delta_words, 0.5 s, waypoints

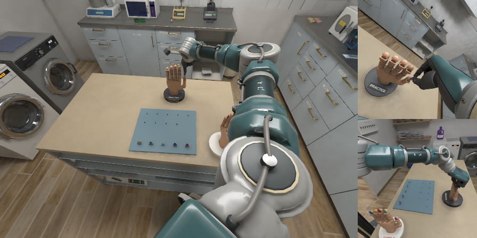R 37 507 738, 0 100 6, 7 -6 100, 0, tips 15 40 124, 17 53 125, 7 45 63, -10 43 56, -22 41 51. Base. Camera 716, 0 80 60, 100 0 0

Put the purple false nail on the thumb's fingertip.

R down 14 tipnear 1 ccw 1 tipright 1t502511496i502489496m500500501r500500500l501499500 B500500500
